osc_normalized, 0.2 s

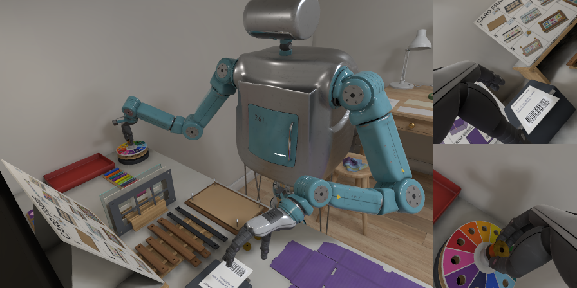R 318 -691 918, 1 0 -100, -20 -98 0, 22, tips 16 28 124, 23 66 126, 6 65 125. L 496 198 948, 46 -12 -88, -85 23 -48, 96, tips 15 12 123, 21 -106 124, 4 -106 125. Base. Camera 849 511 1496, -60 -66 -46, -71 70 -8

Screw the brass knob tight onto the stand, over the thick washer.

[-0.001, -0.003, 0.005, 0.010, -0.002, -0.637, 0.84, 0.000, 0.000, 0.000, 0.000, 0.000, 0.000, 0.000, 0.000, 0.000, 0.000, 0.000, 0.000, 0.000, 0.000, 0.000, -1.00, 0.000, 0.000, 0.000, 0.000, 0.000, 0.000, 0.000, 0.000, 0.000, 0.000, 0.000, 0.000]
